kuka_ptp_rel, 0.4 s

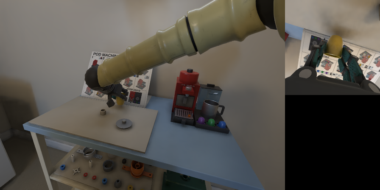R joints 108 24 58 107 -141 -66 107, 863 -1 79, 81 -3 -58, 3 100 0, 49. Torso joints 548. Camera 280 -238 341, 91 18 -38, 22 -97 7

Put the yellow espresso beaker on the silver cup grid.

PTP_REL {A1 3.07, A2 9.12, A3 -2.28, A4 6.69, A5 -2.03, A6 1.75, A7 -1.87}
GRIP(38.7)
